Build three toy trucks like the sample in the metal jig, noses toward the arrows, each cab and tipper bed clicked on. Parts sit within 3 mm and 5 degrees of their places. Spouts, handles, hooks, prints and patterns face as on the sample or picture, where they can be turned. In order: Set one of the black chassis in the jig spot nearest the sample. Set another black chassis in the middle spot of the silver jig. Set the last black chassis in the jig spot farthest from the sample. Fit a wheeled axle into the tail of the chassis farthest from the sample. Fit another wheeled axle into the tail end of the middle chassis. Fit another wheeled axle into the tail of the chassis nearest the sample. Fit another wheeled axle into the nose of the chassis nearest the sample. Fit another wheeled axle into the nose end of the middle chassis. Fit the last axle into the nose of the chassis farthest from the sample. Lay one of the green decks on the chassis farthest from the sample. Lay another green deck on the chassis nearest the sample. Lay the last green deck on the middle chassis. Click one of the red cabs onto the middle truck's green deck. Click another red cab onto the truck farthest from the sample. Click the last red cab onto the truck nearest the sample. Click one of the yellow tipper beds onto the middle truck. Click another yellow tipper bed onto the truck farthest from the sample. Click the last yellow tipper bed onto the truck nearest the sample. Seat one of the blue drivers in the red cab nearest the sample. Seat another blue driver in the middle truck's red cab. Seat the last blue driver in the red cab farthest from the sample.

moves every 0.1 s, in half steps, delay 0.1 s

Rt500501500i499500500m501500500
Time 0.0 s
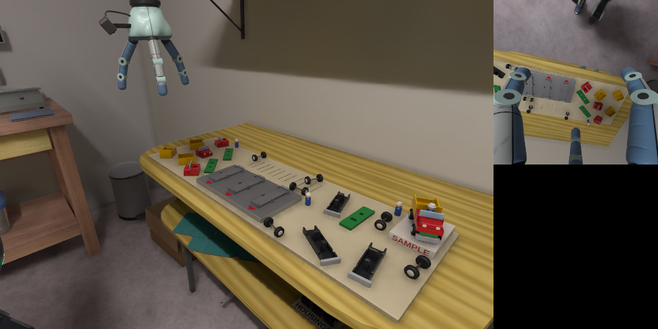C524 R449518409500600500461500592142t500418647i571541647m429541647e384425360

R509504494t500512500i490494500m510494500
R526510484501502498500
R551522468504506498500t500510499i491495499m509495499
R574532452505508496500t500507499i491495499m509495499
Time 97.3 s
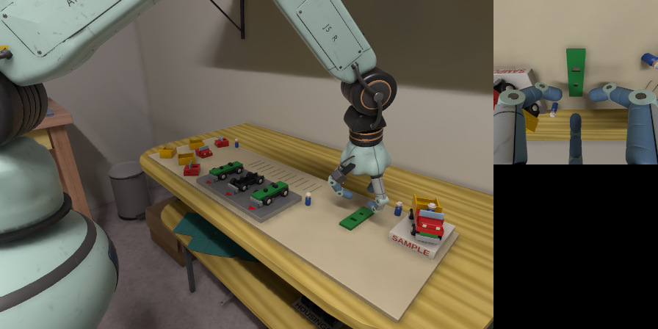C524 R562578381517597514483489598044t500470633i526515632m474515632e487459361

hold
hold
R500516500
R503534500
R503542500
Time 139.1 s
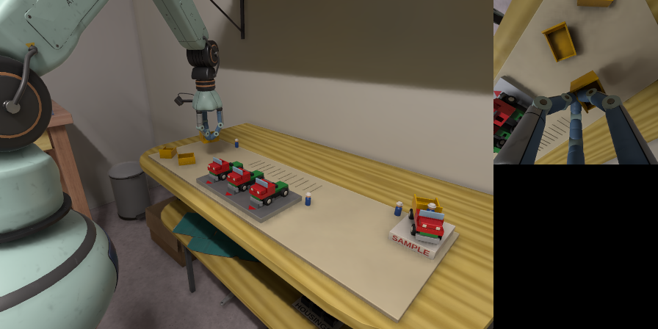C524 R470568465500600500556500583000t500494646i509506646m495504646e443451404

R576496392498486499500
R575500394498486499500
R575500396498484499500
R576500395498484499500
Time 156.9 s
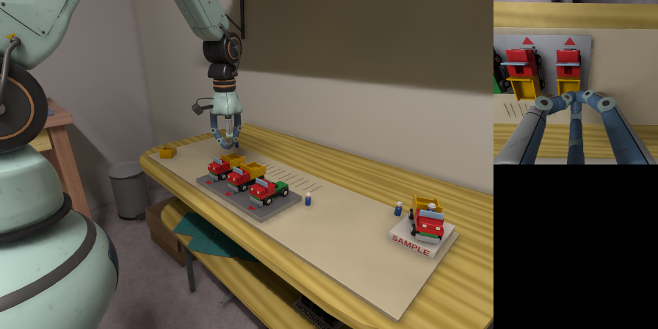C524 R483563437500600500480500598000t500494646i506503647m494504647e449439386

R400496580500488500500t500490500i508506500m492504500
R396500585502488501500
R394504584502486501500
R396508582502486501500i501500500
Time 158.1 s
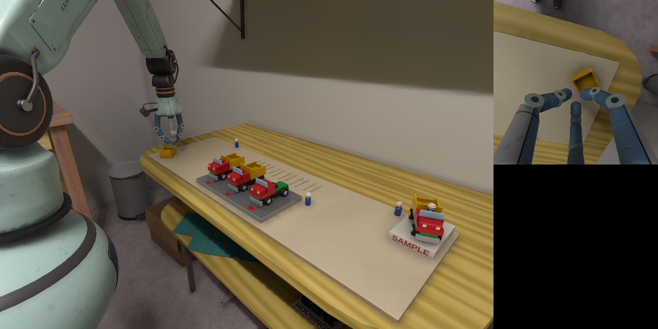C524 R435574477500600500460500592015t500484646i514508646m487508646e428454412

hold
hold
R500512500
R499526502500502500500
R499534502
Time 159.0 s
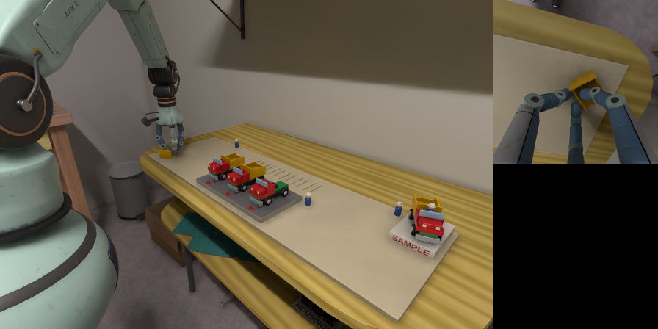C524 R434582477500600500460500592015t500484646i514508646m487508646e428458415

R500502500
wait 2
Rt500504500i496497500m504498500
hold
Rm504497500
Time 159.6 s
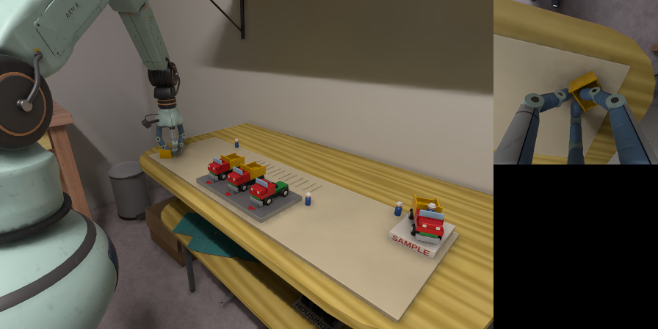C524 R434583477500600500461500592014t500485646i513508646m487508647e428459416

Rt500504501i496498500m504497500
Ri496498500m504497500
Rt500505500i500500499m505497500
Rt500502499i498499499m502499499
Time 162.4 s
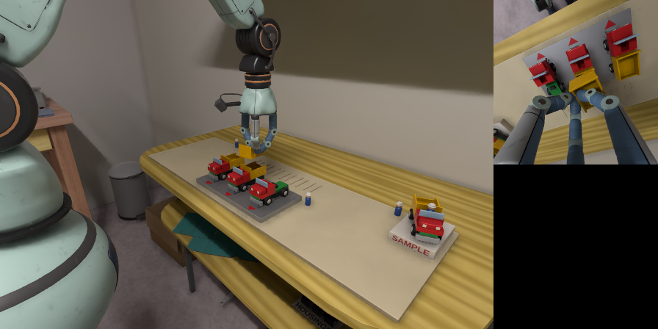C524 R508558409499600500522500598000t500493646i509505646m494503646e456436373

R555544451500514497500t501513492i479487485m519493487
R533546472500508497500
R513532489
R501516498
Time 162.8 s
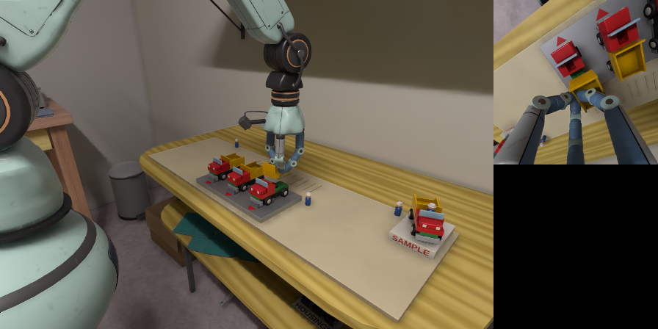C524 R520566398500600500532500595000t500493646i509505646m494503646e465441371

R497506500500500500500
hold
hold
R499502494
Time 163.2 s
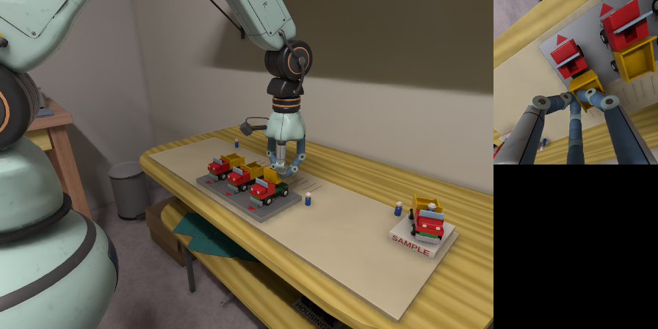C524 R520569398500600500533500595000t500493645i509505646m494503646e467442372

R495506489
R496512492
R500516497t501513492i480488485m519494487
R500514500
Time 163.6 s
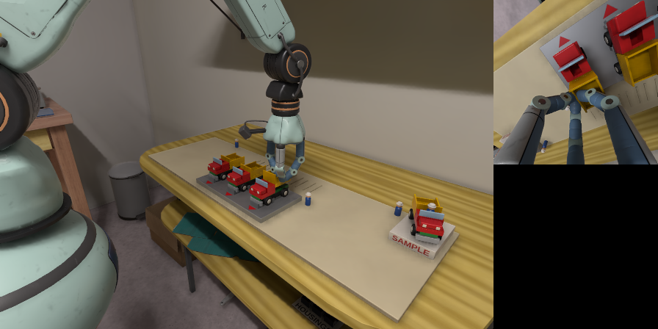C524 R519570396500600500532500595000t500493645i509505646m494503646e467443371

R500508500
Rt500514492i480489486m518490486
hold
R500500500
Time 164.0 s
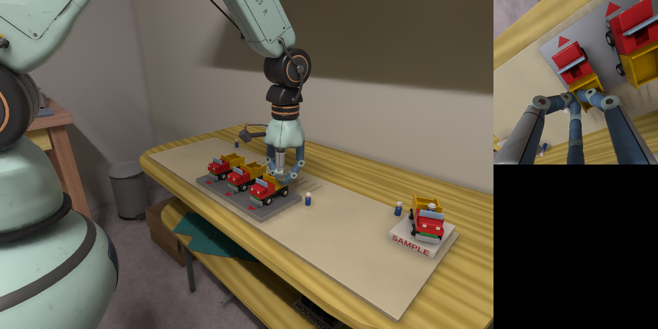C524 R519572396500600500532500595000t500493645i508505646m494503646e468444372

hold
Rt500511494i485491490m514493491
Rt500504498i495497497m505497497
Rt500499500i501500500m499500500
Rt500497500i502501500m497502500
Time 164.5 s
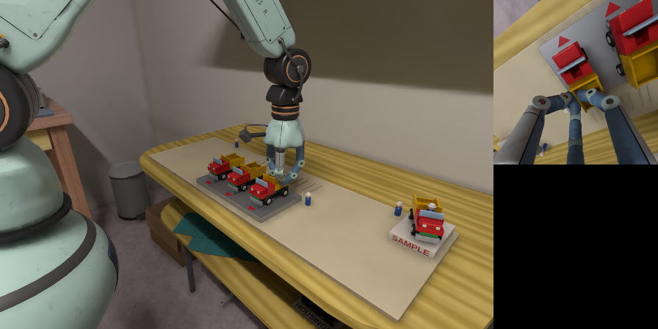C524 R519572396500600500532500595001t500492646i509505646m493503646e468444372

Rt500495500i504502500m496502500
hold
Rm498502500
Rt500498500i500501500m498502500
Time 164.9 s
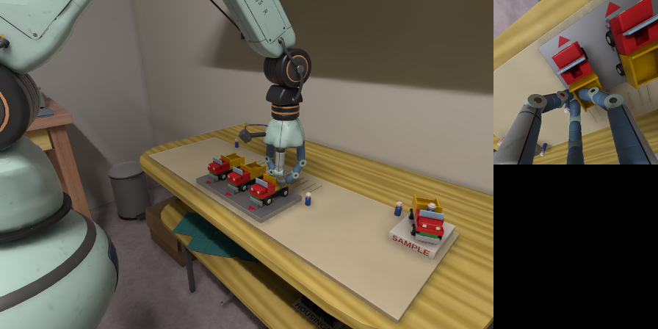C524 R519572396500600500532500595010t500487646i513507647m490505646e468444372

R500498500t500498500m498502500
R500488500m498502501
R499478502500494500500t500499501i501500500
R494474508500472500500t500499501m499501501
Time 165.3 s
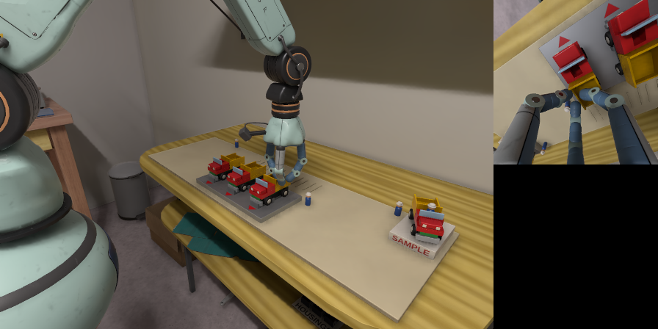C524 R519570396500600500532500595013t500485646i513508647m488507646e467443372

R488476513500446500500
R485486517500432500500
R485496517500436500500
R492500511500460500500
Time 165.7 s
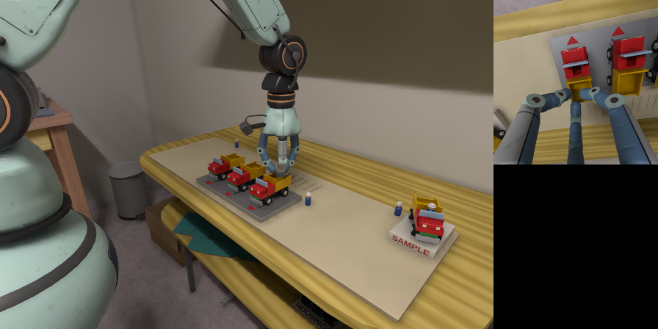C524 R517566399500600500493500600015t500485647i514508647m487507647e464440371

hold
R500500500500498500500
hold
Rt500505500i496498500m505497500
hold
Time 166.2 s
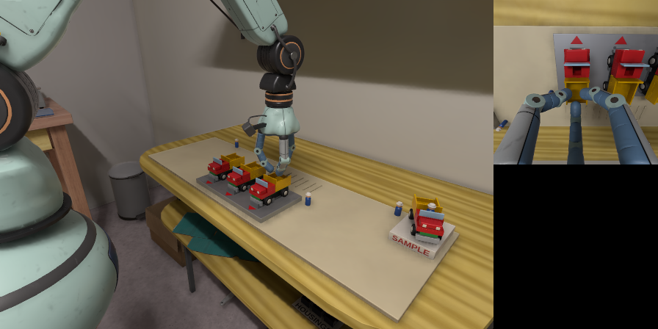C524 R516566400500600500481500598015t500485647i514508647m487507647e464440372

R502502501t500506500i495498500m505497500
R502514501t500506500i495497500m505497500
R500526500t500506500i495497500m505497500
R500528500i495497500
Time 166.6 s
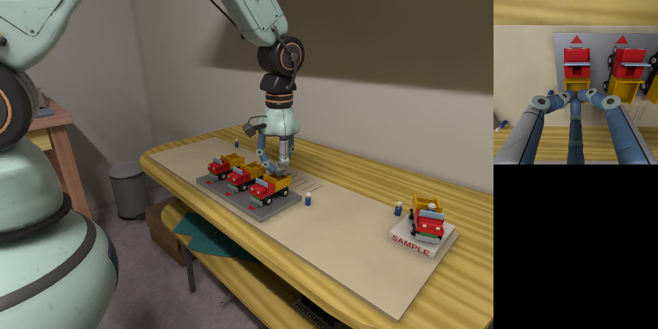C524 R516567400500600500481500598003t500491647i509506647m492504647e464441372

R500524500t500503499i497498499m504498498
R500522500t500506497i494496497m508495496
R498520499m507496496
R498520499t500511494i488493492m514491491
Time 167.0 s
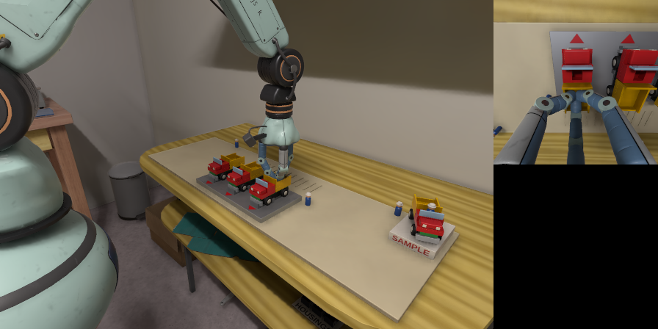C524 R517572400500600500481500598000t500494647i506503647m493504648e467444374

R498522499t500516491i481489487m521487485
R500522500t500518489i479488484m523486482
Rm523486483
Ri480489485
R498520499
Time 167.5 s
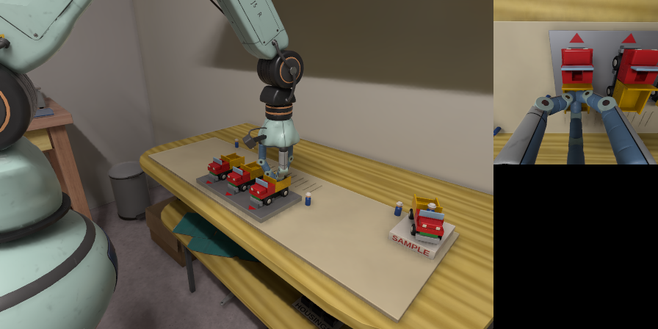C524 R517573400500600501481499598000t500495647i505503646m494504647e467444374

R498518499
R498504499
R498486499
R500470500
R500464500
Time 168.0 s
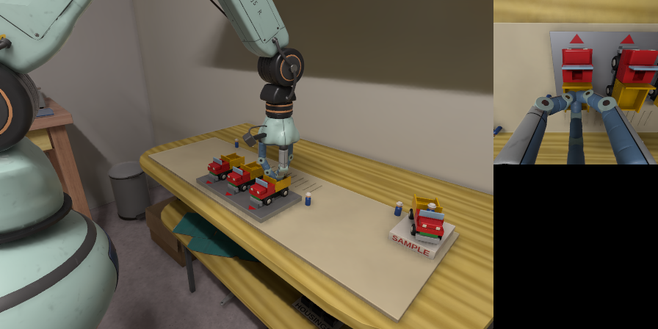C524 R516571400500600500481500598000t500495647i506503647m495504647e466443373

R500476500
hold
hold
hold
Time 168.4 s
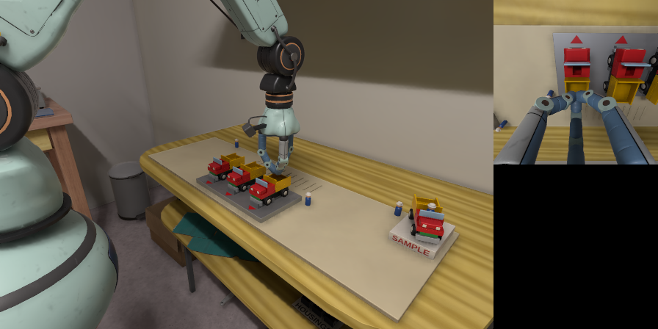C524 R516567400500600500481500598000t500495647i506503647m495504647e464441372

R520494492500506500500t500517490m522487484
R547490487500512500500t500511493i487492490m515491489
R581494480500520500500t500497498i500500497m501499496
R609498473500526500500t500488500i509506500m491505499
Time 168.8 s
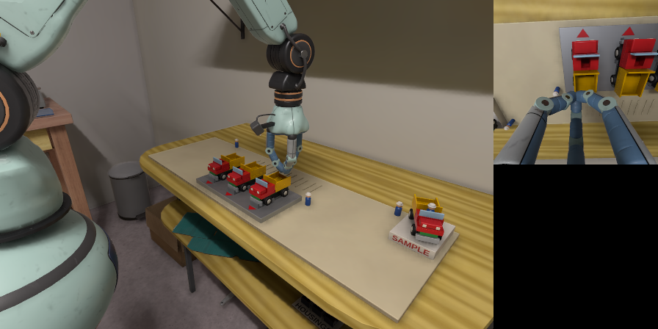C524 R523565398500600500487500599000t500494647i506504646m495504647e466442371

R623500466500530500500t500488500i510507501m490506500
R623500466498530499500i508505502
R623502466498530499500i504502501
R623502466501530498500m498501500
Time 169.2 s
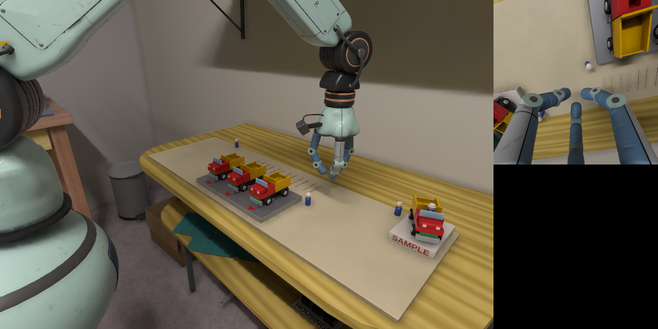C524 R549565391499600500509500600019t500482646i515509647m485509647e479453369

R625506467501530498500
R621512469500528497500t500501500i500499500m500499500
R603526474500524497500
R576534481500518497500
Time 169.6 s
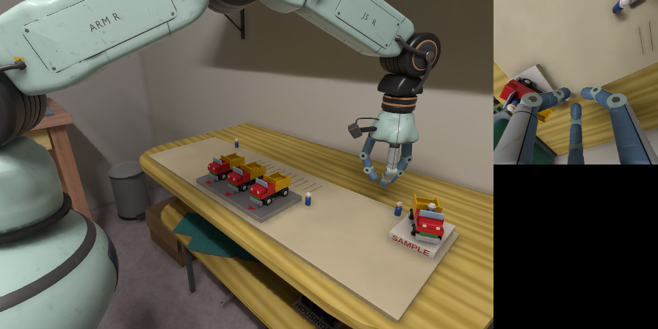C524 R575567384499600500530500595020t500482646i516509647m484509647e494474365

R543532489500510497500
R516520499501504498500
R503508502
hold
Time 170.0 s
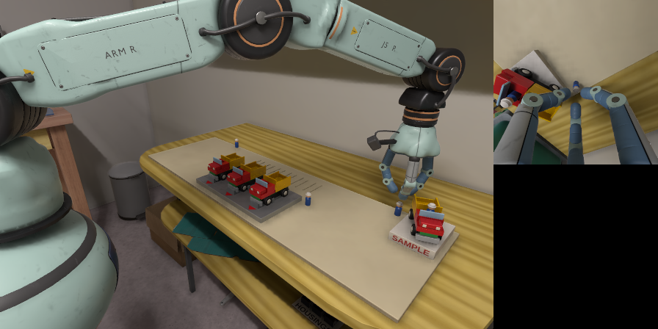C524 R583573382499600500537500593019t500483646i516509647m485509647e501490363

hold
hold
R502514501
R502526501
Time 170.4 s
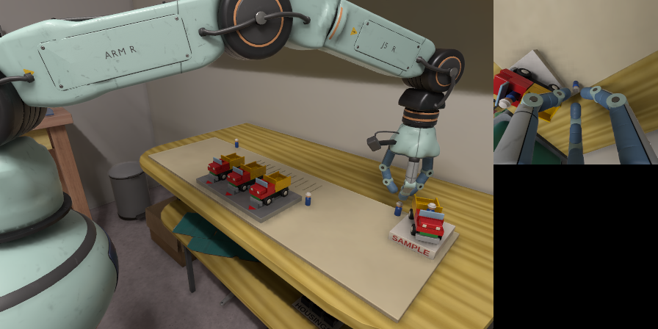C524 R583573382500600500537500593019t500483646i516509647m485509647e501491363

R502534501
R500534500
R500526500
R500514500
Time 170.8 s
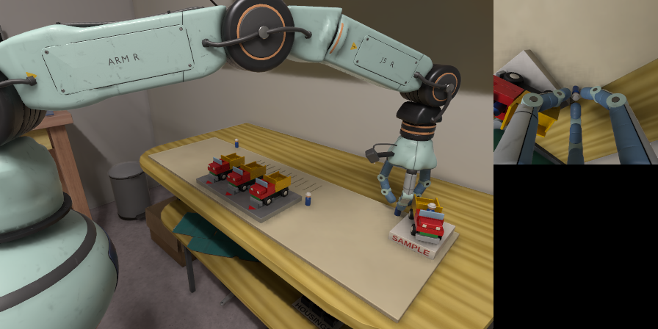C524 R583580382500600500537500593019t500483646i516509647m485509647e501495364

R500506500
hold
hold
Rt500504500i495498500m504497500
hold
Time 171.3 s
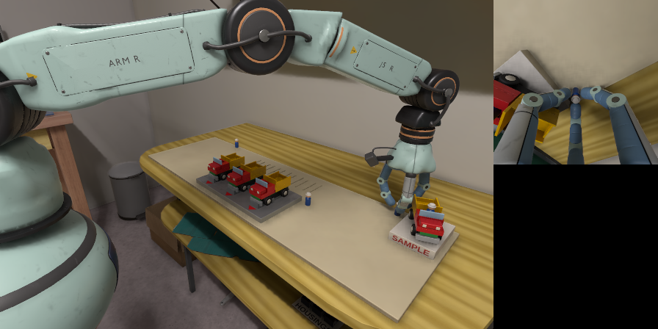C524 R583581382500600500537500593019t500483646i515508647m485509647e502496364

Rt500504500i495497500m505497500
Rt500504501i495497500m505498500
Rt500502500i499499499m503499499
Rt500503498i495497497m505498497
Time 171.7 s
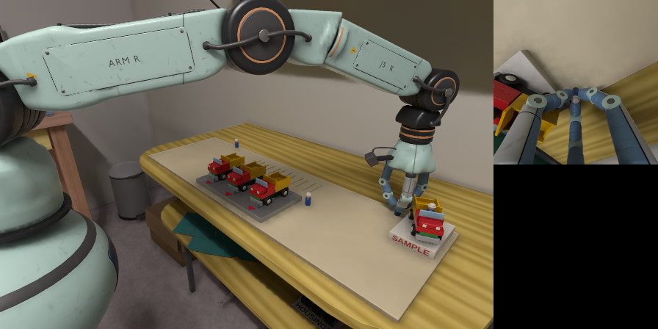C524 R583581382500600500537500593010t500487647i511506648m489506648e502496364

R500502500t500506496i491495494m508495494
Rm508495495
R500496500
R497478500m507496497
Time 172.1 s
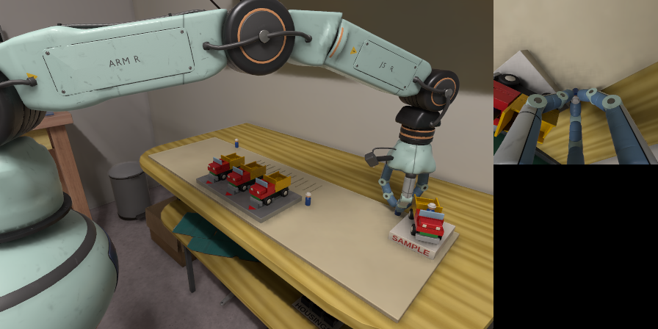C524 R583582382500600500537500593007t500488646i510506646m490506646e502496364

R492456501500498500500
R469432505500492500500
R444418509500488500500
R419420513500484500500
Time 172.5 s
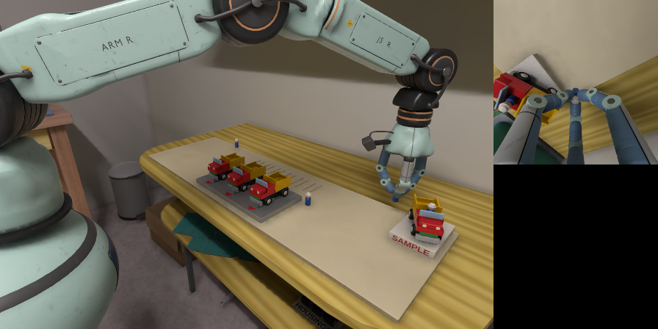C524 R579570383500600500533500594007t500488646i510506646m490506646e499485364

R403436514499480502500
R394454517499476502500
R387470519499476502500
R384484517499476502500
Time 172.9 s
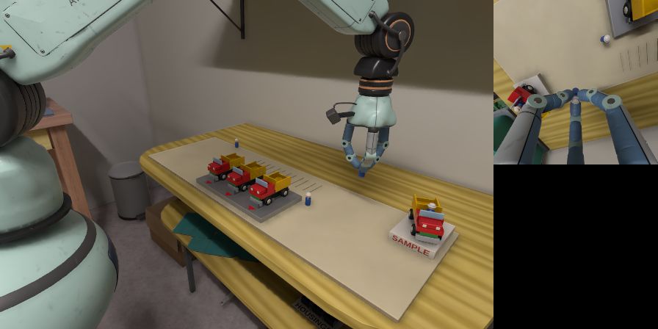C524 R558558386501600500518500598007t500488646i510506646m490506646e485458365

R384494517499474502500
R383498519499474502500
R383500519500476503500
R385504518500476503500
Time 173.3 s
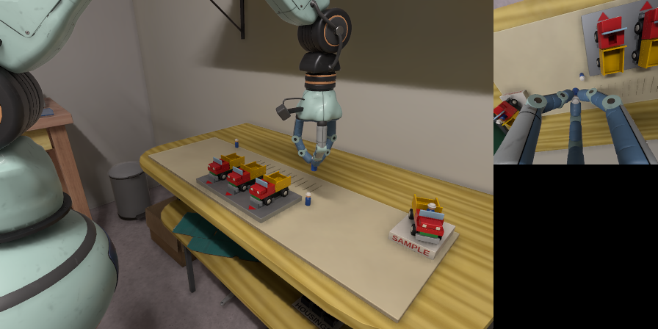C524 R532556390501600500500500600007t500488646i510506646m490506646e469442366

R388510518499476502500
R413524514499480502500
R441536509500488503500
R474532506502494501500
